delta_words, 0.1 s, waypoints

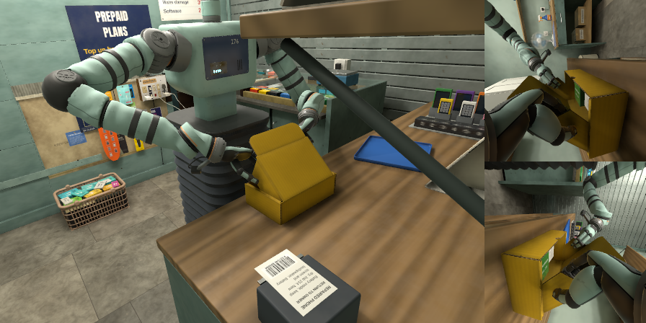R 22 354 649, 60 65 -46, 70 -15 70, 16, tips 12 24 103, 17 52 105, 4 53 105. L 174 353 769, 29 65 -70, 85 16 50, 9, tips 11 -27 103, 17 -47 104, 4 -49 102. Base. Camera 1311, -3 43 90, 100 6 0

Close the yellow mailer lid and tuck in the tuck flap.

R left 4 up 5 away 3 tipright 1 open 1t500500500i500501500m500501500 L left 2 up 6 away 4 tipnear 1 open 4t501502501i500495501m500497502 B500500500
